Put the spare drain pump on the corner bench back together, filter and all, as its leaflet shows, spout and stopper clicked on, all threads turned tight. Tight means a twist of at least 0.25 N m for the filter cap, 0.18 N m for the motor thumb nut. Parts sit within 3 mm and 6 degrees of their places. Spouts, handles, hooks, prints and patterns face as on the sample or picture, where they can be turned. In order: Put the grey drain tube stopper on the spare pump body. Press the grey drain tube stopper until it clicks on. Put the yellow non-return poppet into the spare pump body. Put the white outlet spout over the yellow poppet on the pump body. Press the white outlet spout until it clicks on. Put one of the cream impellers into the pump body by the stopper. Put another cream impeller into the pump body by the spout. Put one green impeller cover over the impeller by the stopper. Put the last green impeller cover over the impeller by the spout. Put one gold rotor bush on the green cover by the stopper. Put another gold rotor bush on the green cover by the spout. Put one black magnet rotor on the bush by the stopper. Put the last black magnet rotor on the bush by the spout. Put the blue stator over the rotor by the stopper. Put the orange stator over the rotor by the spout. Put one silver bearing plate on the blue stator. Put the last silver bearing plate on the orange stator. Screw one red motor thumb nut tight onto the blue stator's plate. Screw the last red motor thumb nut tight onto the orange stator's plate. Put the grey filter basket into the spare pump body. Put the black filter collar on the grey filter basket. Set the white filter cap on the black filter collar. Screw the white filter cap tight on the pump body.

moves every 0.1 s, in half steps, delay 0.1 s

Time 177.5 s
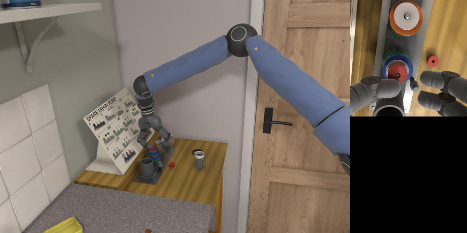C524 R470671547514599498598486486024t500478658i515524660m485524660e560544513

R519506527t500492504
R531506519
R536506506t500493504
R535508490t500495504
R530508478
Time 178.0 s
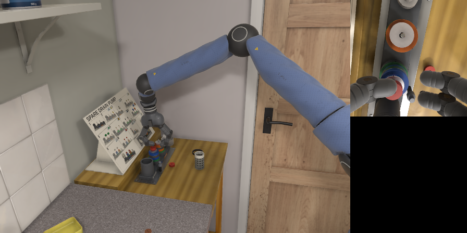C524 R475671552513599498598487486031t500471659i515524660m485524660e566543517

R518510467t500499503e499510506
R504508463e487512499
R488508468t500498503
R479508477t500498503
R474508490
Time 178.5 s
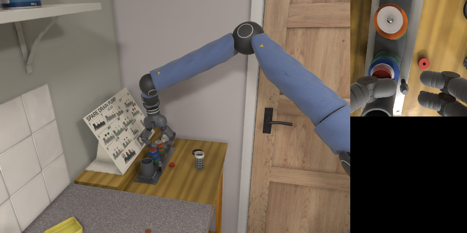C524 R475671545513599498598487486028t500474659i515524660m485524660e566543516

R474506506
R478502520
R483500527500500500500t500494504
R482502520501500510500
R484508507503500520500t500495503
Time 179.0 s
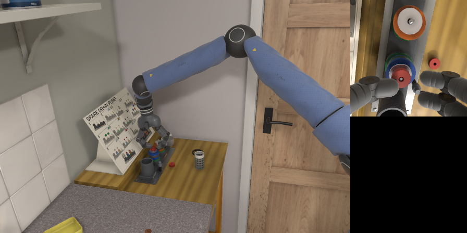C524 R468672549511599498598489486027t500475659i515524660m485524660e561545515

R495514502503500520500t500495502
R504512497503500515500t500501498
R503508495t500503497
hold
R502500497t500502499m500501501
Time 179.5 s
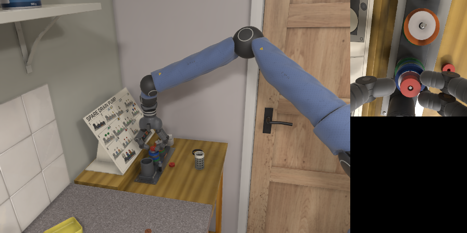C524 R467675549500600500599500487029t500472660i515524660m485524660e569547522

hold
hold
hold
Rt500505500i500495500m500495500
hold
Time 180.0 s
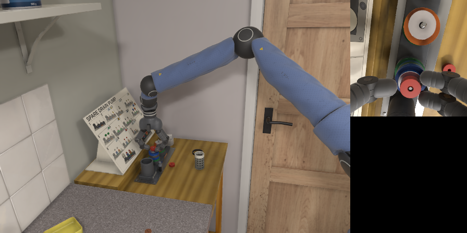C524 R467675549500600500599500486028t500474659i515524660m485524660e570547522

Rt500505500i500495500m500495500
Rt500504500i500495500m500495500
Rt500502498i500497498m500496498
Rt500510493i500491495m500491495
Rt500517488i500485491m500485491
Rt500518489i500485492m500485492
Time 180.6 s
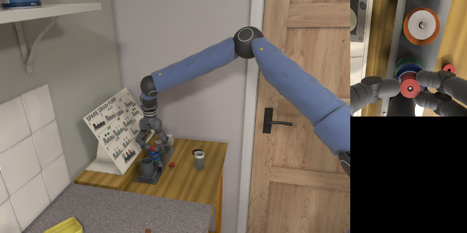C524 R467676549501600500599499486017t500479658i515518659m485518660e570547522

R504494497500504500500t500518489i500484492m500484492
R504492497499518502500t500518490i500484493
R505494498499536502500m500485493
R504494500499552502500i500485493
R504494500500560500500
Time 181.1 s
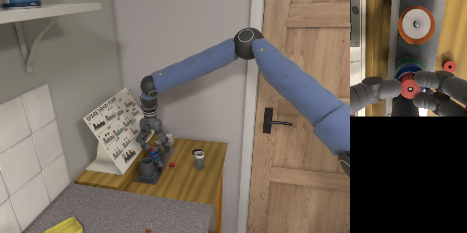C524 R467676550500600499593500464015t500480658i515517659m485517659e571550525

R504494497500566500500
R504494497500566500500
R504494497500566500500
R504494497500566500500
R504494497500566500500
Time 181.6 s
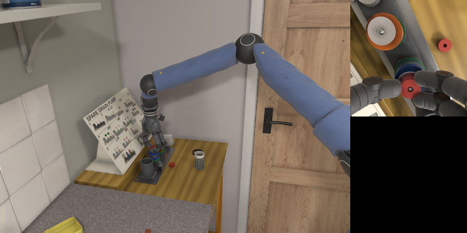C524 R467676550500600500557500418015t500480658i515516659m485517659e573556530

R504494497500566500500
R504494497500566500500
R503494499500566500500
R504494497500566500500
R501494498500564500500t500517490i500488494
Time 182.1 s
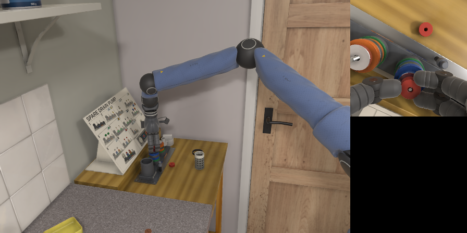C524 R468676550500600500506500400014t500480658i515515659m485518660e575561533

R501494498500548500500
R501494498500532500500e487504495
R503496499500500500500t500516491i500489494e490506497
hold
hold
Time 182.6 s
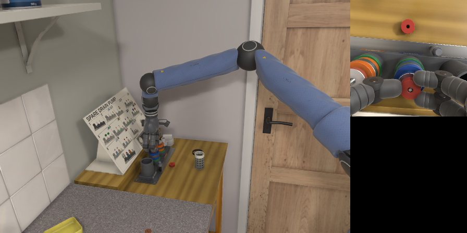C524 R468676550500600500481500402014t500480658i515515659m485518660e576563534

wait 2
Rt500515491m500485492
Rt500507497i500495498m500493497
Rt500499500i500499500m500499500
Rt500498500i500501500m500501500
Rt500497500i500502500m500502500
Rt500497499i500504499m500503499
Rt500495500i500508499m500505499
Rt500496500i500509500m500506500
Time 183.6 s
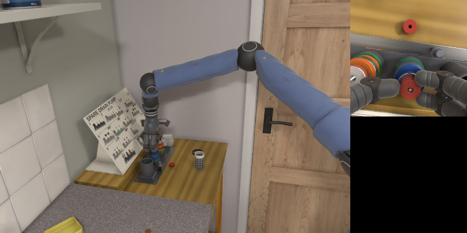C524 R468676550500600500481500402021t500476658i515519659m485521660e575563534

Rt500498501i500508501
Ri500503501m500501501
Ri500500501
R506482497500498500500m500499500e493490492
R512462495500496500500e497468485
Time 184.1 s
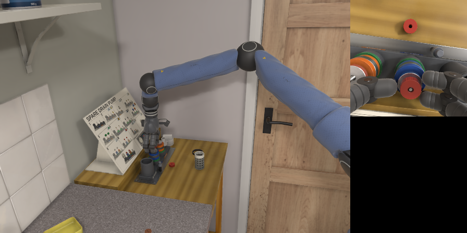C524 R468675550500600500482500402030t500473659i515526660m485525660e576562534

R527452492500488500500i500499500e517464491
R551458490502478501500e541476509
R573492488500472500500
R580534487500468500500
R570574489501470498500
